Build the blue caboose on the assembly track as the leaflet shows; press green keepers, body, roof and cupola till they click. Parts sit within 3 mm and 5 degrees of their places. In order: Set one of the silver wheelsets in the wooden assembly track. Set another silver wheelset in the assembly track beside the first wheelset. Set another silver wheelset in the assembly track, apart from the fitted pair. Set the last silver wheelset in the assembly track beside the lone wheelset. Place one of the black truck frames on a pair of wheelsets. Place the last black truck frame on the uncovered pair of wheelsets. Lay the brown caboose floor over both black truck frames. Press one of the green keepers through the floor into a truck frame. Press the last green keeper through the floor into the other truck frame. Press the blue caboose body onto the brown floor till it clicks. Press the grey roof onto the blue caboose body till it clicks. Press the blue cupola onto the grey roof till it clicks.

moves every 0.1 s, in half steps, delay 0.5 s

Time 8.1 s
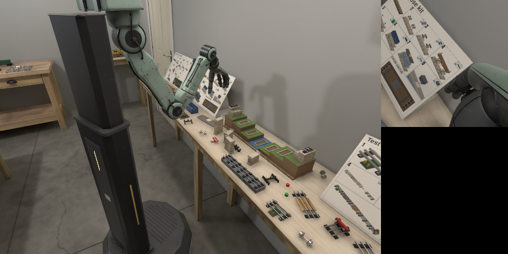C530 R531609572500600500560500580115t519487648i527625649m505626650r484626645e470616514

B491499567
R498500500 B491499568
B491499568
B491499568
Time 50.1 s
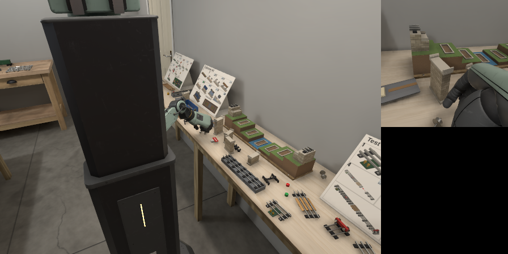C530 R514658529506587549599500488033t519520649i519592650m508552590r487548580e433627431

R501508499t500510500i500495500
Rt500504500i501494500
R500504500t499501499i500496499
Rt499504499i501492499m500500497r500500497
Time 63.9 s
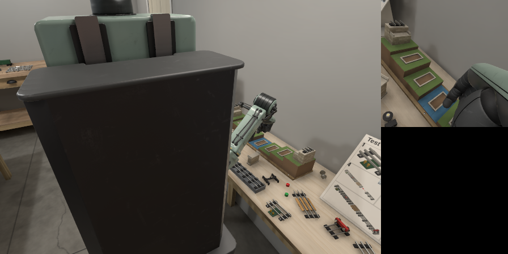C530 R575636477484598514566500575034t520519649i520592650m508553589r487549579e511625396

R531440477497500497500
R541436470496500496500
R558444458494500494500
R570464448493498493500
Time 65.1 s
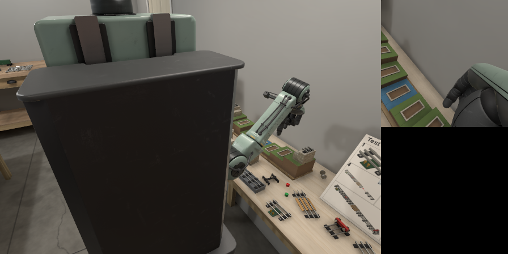C530 R604619456493600506565500576034t520519649i520592650m508553589r487549579e530611393

R570536448493500490500
R559560457494500492500
R542580468497500494500
R531590477497500494500
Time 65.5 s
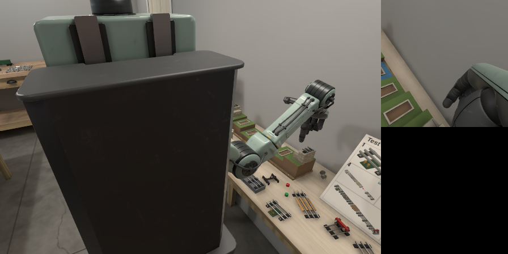C530 R622619443499600500564501577034t520519649i520592650m508553589r487549579e538605388

R521586484
R515576487
R511562491499500496500
R508546494
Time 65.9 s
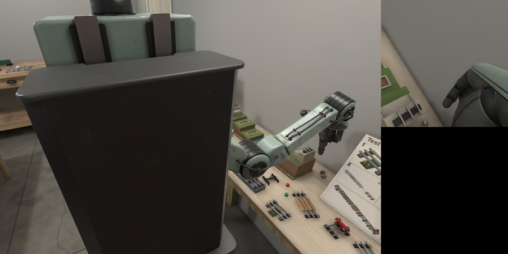C530 R636631432504600496564501577034t520519649i520592650m508553589r487549579e541603383

R501524499
R500508500
R499500501
hold
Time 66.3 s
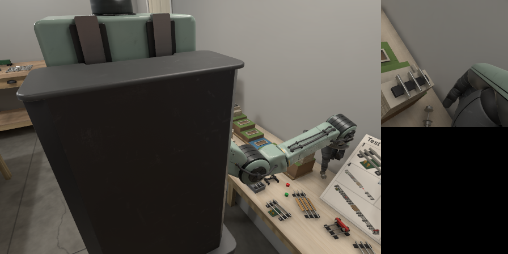C530 R640649429506600494564501577034t520519649i520592650m508553589r487549579e540605381

hold
hold
R510510515500496500500
R520520528500494500500
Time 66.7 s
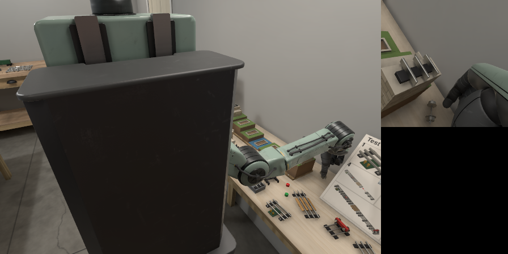C530 R641651429507600494564500577034t520519649i520592650m508553589r487549579e540606380

R523526531501494499500
R519530527501494499500
R511532517501494499500
R507530510
R503528503
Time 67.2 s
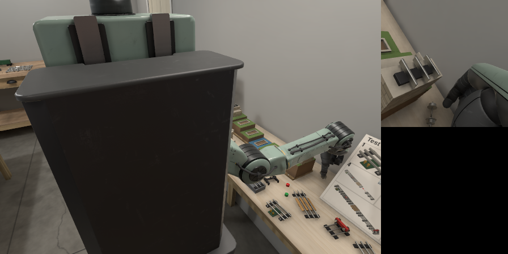C530 R643653432506600494562501579034t520519649i520592650m508553589r487549579e543601382

R501524501t500502500i500498500
R500518500t500506500i500495500
R500512500t499509500i500492500
Rt499506500
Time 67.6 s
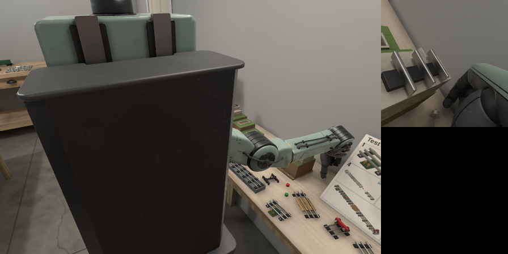C530 R646661436507600495559500581034t520519649i520592650m508553589r487549579e547593385

R500504500t500505499m500500499r500500499
Rt501508498i501493498m500499496r500500496
hold
Rt501509499i501492499m500500496r500500496
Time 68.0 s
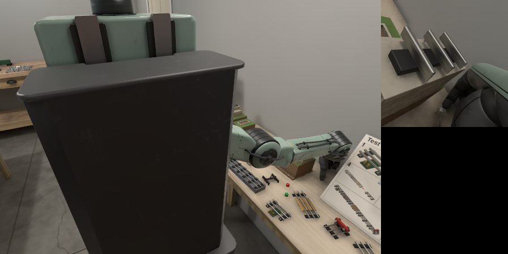C530 R646665437507600495559500581028t520523649i520588650m508553589r487549579e548592385

Rm500500496r500500497
Rm500500496r500500497
Rm500500496r500501497
hold
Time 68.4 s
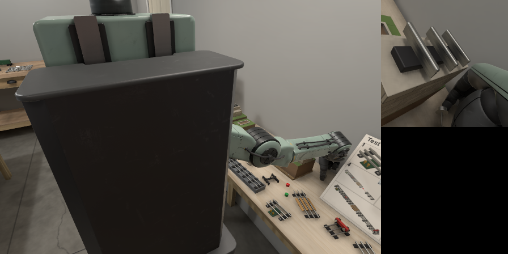C530 R646665436507600495559500581024t520526648i520585649m508552586r487549576e548591385

Rm500500496r500501497
hold
Rm500501497r500501497
R500500500
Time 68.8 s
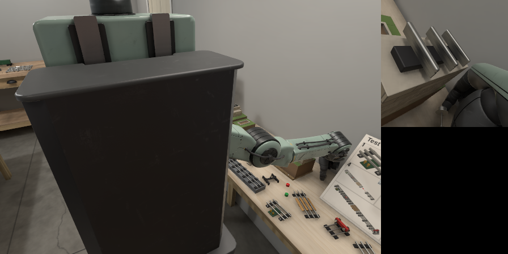C530 R646665437507600495559500581024t520526649i520585650m508552581r487549572e548591385

R500488500
R500470500t500507499i500494499m500501499r500501499
R497448500t500504499i500496499m500500501r500500501
R494430500m500500503r500499503
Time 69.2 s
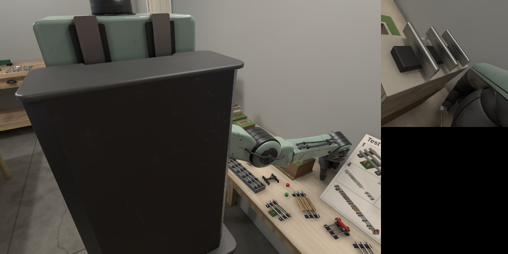C530 R646665437507600495559500581024t520526649i520585650m508552578r487550569e548591385

R486418506499502501500m500499504
R480410512499504501500t500505499i501495499r500499503
R475406514499504501500t500506499i501494499r500500501
R469400514499504501500t500507499m500500499r500501500
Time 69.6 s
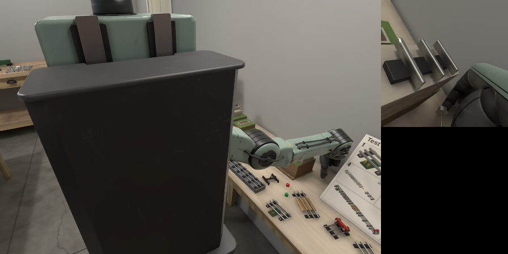C530 R646658437508600495559499581024t520526649i519586650m508554577r487551568e546594384

R466396517501506501500t500508499i501493499m500501498r500501498
R462398519500506503500m500501497r500501497
R454408525499506501500m500501497
R442416530499510501500i501492499r500501498
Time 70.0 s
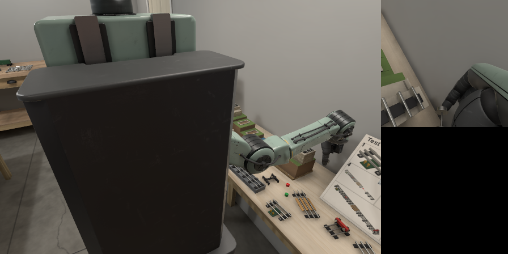C530 R642639439508600495561500579024t520526649i520585650m508553580r487550572e544598386

R424442540500512503500
R410468546500514503500
R404490549499514501500
R403496551499514501500
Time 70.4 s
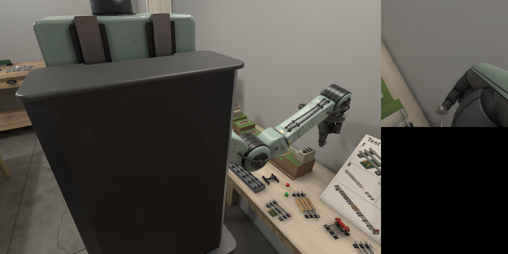C530 R633617443508600495564499577024t519526649i520586650m508554577r487551569e542598390

R400500551497516503500
R402500549497516503500
R400500551499514501500
R402500552499516501500
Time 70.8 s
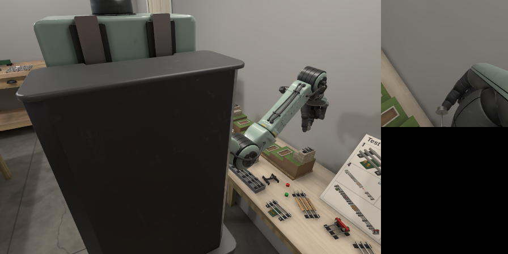C530 R615609452507600495572499570024t519526649i520585650m508554576r487552568e534605397

R402500552500516503500
R403502551500514503500
R403500551499514501500
R402500549499516501500
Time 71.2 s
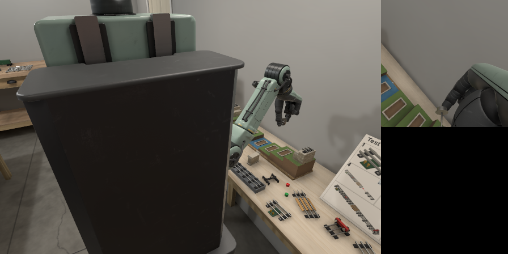C530 R593609463506600493580499561024t519526649i520585650m508554576r487552568e521612405

R402502549499516501500
R402504549499514501500
R406514548500514500500
R410528546500514500500
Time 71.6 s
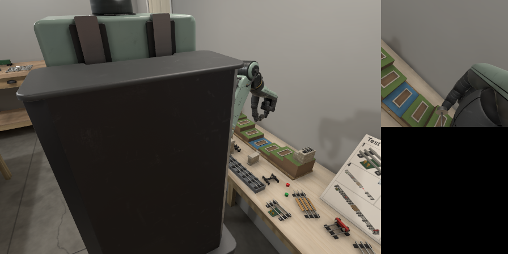C530 R571609474505600493586499551024t519526649i520585650m508554576r487552568e508615414

R421552540499512501500
R434572533499510501500
R447578526500508500500
R458574520500506500500
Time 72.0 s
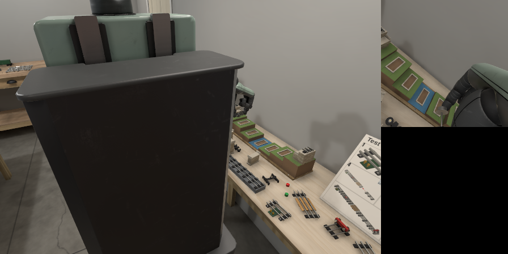C530 R550610485504600493592499540024t519526649i520585650m508554576r487552568e495616421

R468562516500504500500
R476546513501504501500
R486526506t501506499i500494499m500500499
R496508501500500500500t501504499i500496499m500500501r500499501
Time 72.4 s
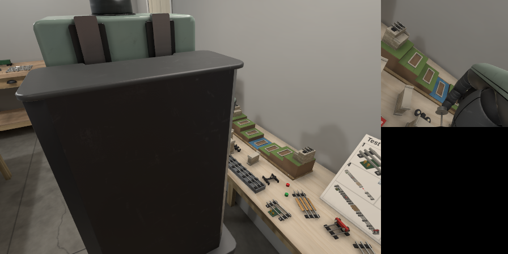C530 R533627493503600492595500531024t519526649i520585650m508554576r487552568e484621420

Rm500499503r500499502
Rm500499504r500498503
Rm500499504r500499503
Rt500506499i500495499m500500502 B504500500
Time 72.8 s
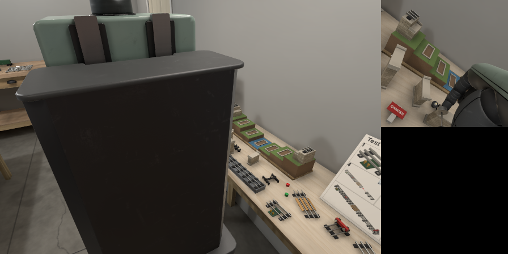C530 R529635495502600492596500529024t519526649i520585650m508554576r487552568e480624418

Ri501494499m499500500 B511500500
Rt500507499i501493499m500500498r500501499 B521500499
Rt501508499i501492499m500501497r500501498 B530500499
Rm500501497r500501497 B539500499
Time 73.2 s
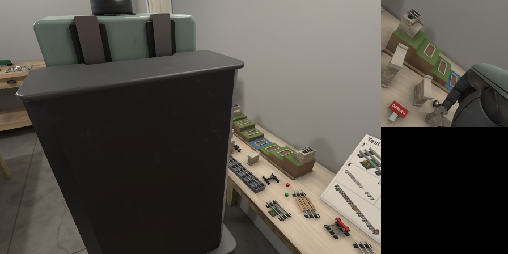C530 R529635495503600492596500529024t520526648i520586650m508553580r487550571e479624418

B546500499
Rm500500498r500501498 B551500499
B555500498
B558500498
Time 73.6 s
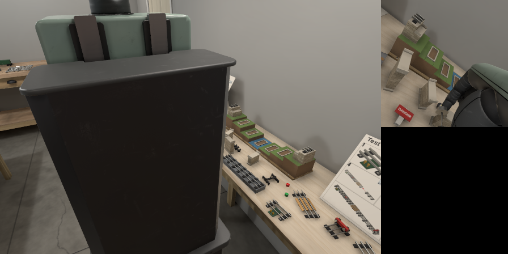C530 R526635502503600492596500529024t520526648i520585650m508553579r487551571e476624425

B559500499
B559500499
B556500498
B552500498
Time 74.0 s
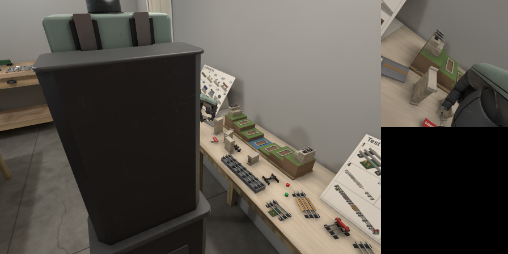C530 R516635522503600492596500529024t520526648i520585650m508554576r487552568e466624445

B547500499
B542500499
B534500499
B525500500
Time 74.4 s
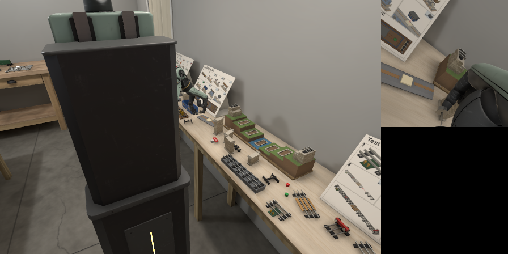C530 R505635546503600491596500529024t520526648i520585650m508554576r487552568e455624469

B515500500
Rt499507499
hold
hold
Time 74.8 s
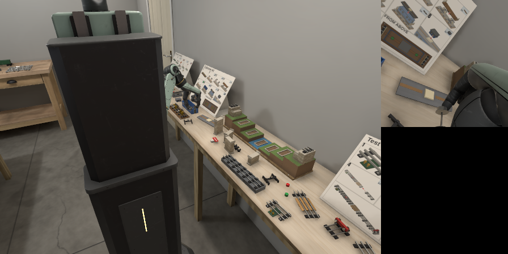C530 R498635563503600491596500528024t520526648i520585650m508554576r487552568e448624485

Rt500506499i501494499
Rt501504499i501496499m500500501r500499501
Rt501504500m500499503r500498503
Rm500499504r500498504
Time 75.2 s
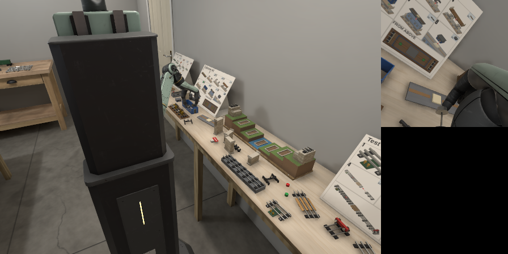C530 R496635566503600491596500528024t519526649i520585650m508554576r487552568e446624489

Rt500505500
Rt500506499i500495499r500500501
Rt500507499i500494499
R497502503t500508499m500501499r500501498
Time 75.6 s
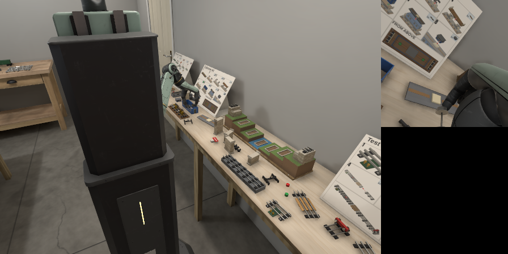C530 R496635566503600491596500528025t520526648i520585650m508553577r487551569e446624489

R491510519500504500500i501492499m500501498
R480518539500508500500m500501497r500501497
R469528559500512500500
R461534570500514500500m500500498
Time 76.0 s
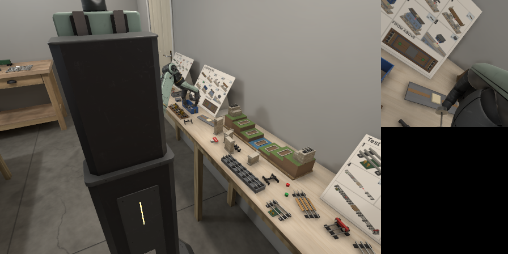C530 R496635566503600492596500528024t520526649i520585650m508553580r487550571e446624489

R459536574501514499500
R462536572501512499500
R463534564503512500500
R467532557503510500500
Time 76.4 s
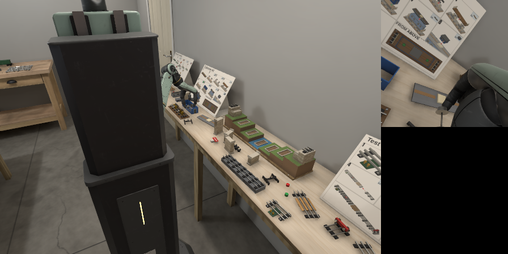C530 R492639573502600491597500523024t519526649i520585650m508554577r487551569e444621493

R477534544503508500500
R488538524
R496532507
R499516501
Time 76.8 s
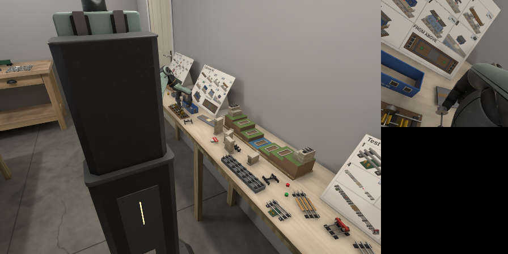C530 R484647589501600491599500512024t519526649i520585650m508554576r487551568e440611504

Rt501507499i501494499
R500498500500500500500t501504499i501496499m500500501
Rm500499503r500499502
Ri500496499m500499504r500499503
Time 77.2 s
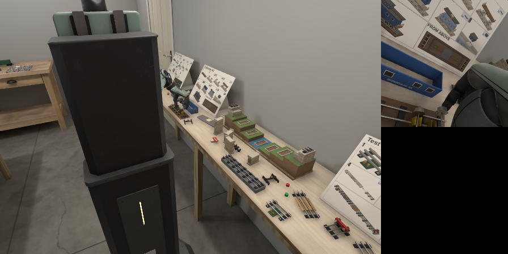C530 R480655595501600491600500509024t519526649i520585650m508554576r487551568e438606509

R501504499m500499504r500499504
R500512497500500503500
R500516497t500506499i501495499m500500501r500500501
R501518499t500507499i501494499m500501499r500500499
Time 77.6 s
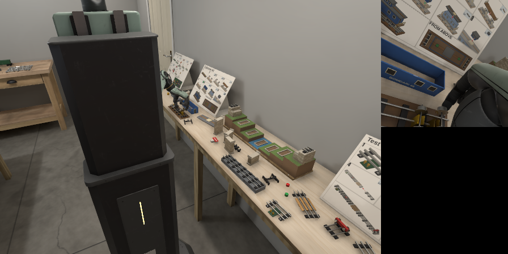C530 R480655595501600491600500509025t520526649i520585650m508553577r487551568e438606509

R501518499i501493499m500501498r500501498
R501514499t501508499i501492499m500501497r500501497
R500510500500498500500m500500497r500501497
Rm500500497
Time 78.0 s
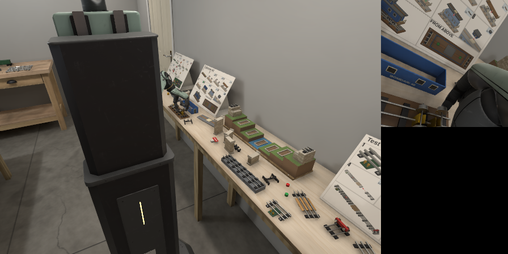C530 R480658595500600491600501509024t520526649i520585649m508552581r487550572e439606508

Rt500508499
hold
hold
Rt500504499i500496499
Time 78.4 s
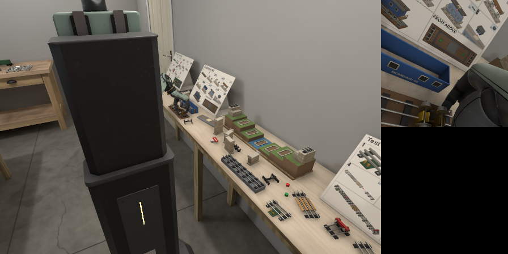C530 R481661595500600491600501509024t520526649i520585650m508553578r487551569e439607508

Rt500501500i500499500
Rt500499500i500501500
hold
Rt500499500i500501500
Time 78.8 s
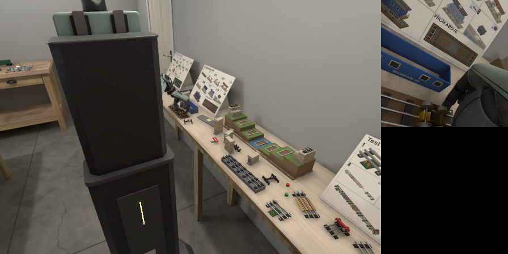C530 R481661595500600491600501509024t520526649i520585650m508553576r487551568e439607508

Rt500499500i500501500
Rt500495500i500505500
Rt500495500i500505500m500499506r500498505
Rm500500507r500499506
Rt500499500m500500507r500499506
Rm500500507r500499506
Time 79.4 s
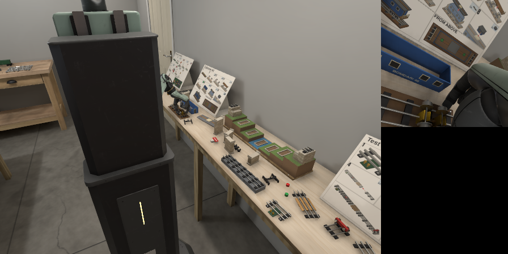C530 R481661595500600491600501509027t520524649i519587650m508553576r487551568e439607508

Rm500499506r500499505
Rr500499504
Rm500500502
R500494500
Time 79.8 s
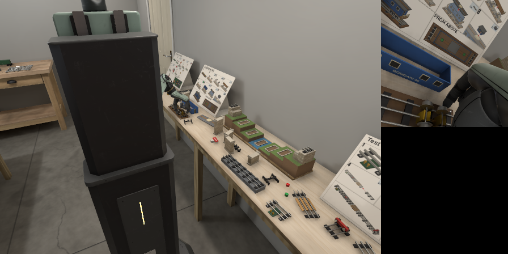C530 R481661595500600491600501510034t519520649i519592650m508553583r487550574e439607508

R500480500
R496466496
R490456488
R484458479
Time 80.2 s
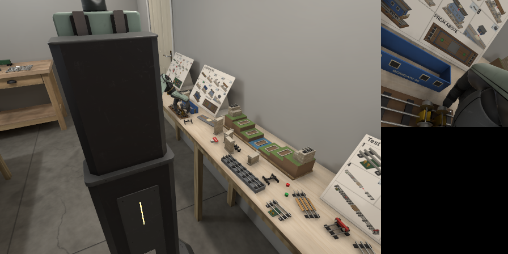C530 R481661595500600491600501509033t519520649i519592650m508552589r487548579e439607508

R478470474
R480484478
R490496488
hold
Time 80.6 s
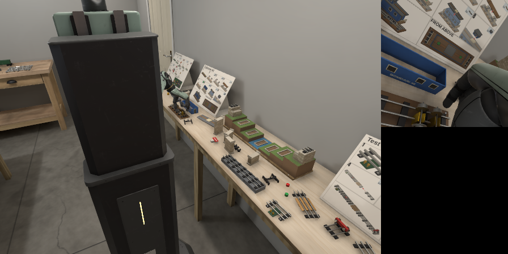C530 R480654594500600491600501510033t519520649i519592650m508552589r487548579e438608507

hold
hold
R504500484507500501500t500497500i500503500
R511500466516500501500t500495500i500505500
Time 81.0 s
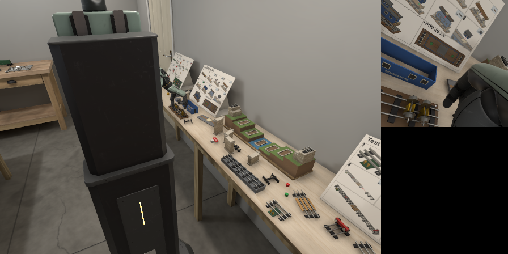C530 R476650589500600492600501510033t519520649i519592650m508552589r487548579e436612504

R517502453521498501500
R519502449526498502500
R520504442527498504500
R521504434530498504500
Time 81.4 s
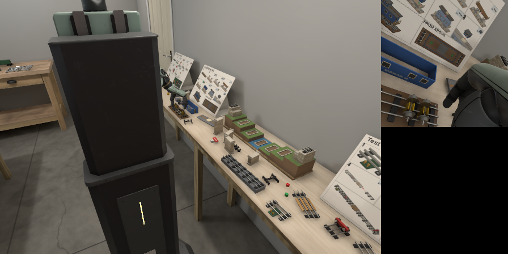C530 R476650588500600493600501510034t519520649i519593650m508552589r487548579e436614502

R524504429533498503500
R524504429534498505500
R524506434533498503500
R521506443528498502500
